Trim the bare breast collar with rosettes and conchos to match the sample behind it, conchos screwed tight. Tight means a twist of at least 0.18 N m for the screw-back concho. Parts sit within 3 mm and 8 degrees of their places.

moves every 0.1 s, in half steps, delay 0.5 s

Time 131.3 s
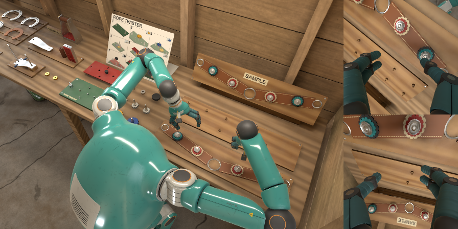C553 R577743385526593527406517529080t500451645i512548647m488548647e575701296 L515743416536593493407536496079t500549646i512452647m488452646e467708486

hold
hold
hold
hold
hold
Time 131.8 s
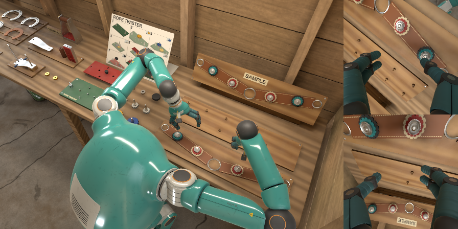C553 R577743385526593527406517530080t500451645i512548647m488548647e575701296 L515743416536593493407536496079t500549646i512452647m488452646e467708486

done
